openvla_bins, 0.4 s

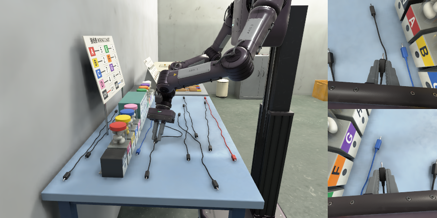R 2 -57 1463, -14 63 76, 97 -9 25, 13. L -30 119 923, -20 95 -22, -93 -11 36, 13. Base. Camera 462, 0 -95 -31

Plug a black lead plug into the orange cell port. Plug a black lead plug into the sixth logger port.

119 122 125 127 72 110 0 122 106 173 129 184 146 0 128 128 128
